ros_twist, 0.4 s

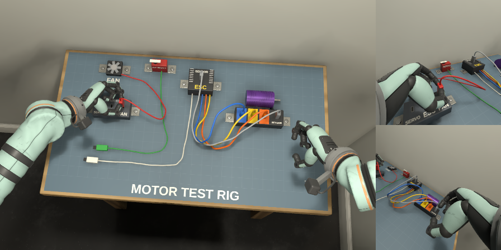R 569 -198 159, 4 40 -92, 100 4 6, 16, tips 14 19 91, 14 59 92, 5 36 62. L 700 184 52, -2 -71 -70, -100 8 -5, 4, tips 15 -27 90, 15 -49 92, 5 -38 53. Base. Camera 343 9 979, 31 1 -95, 3 -100 -1

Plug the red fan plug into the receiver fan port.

right_twist: {linear: {x: 0.000, y: 0.000, z: 0.000}, angular: {x: 0.00, y: 0.00, z: 0.00}}
right_gripper: {position: 0.017}
right_thumb: {thumb_x: 0.000, thumb_y: 0.000, thumb_z: 0.000}
right_index: {index_x: 0.000, index_y: 0.000, index_z: 0.000}
right_middle: {middle_x: 0.000, middle_y: 0.000, middle_z: 0.000}
left_twist: {linear: {x: -0.001, y: 0.000, z: -0.017}, angular: {x: 0.00, y: 0.00, z: 0.00}}
left_gripper: {position: 0.000}
left_thumb: {thumb_x: 0.000, thumb_y: 0.000, thumb_z: 0.000}
left_index: {index_x: 0.000, index_y: 0.000, index_z: 0.000}
left_middle: {middle_x: 0.000, middle_y: 0.000, middle_z: 0.000}
cmd_vel: {linear: {x: 0.000, y: 0.000}, angular: {z: 0.000}}
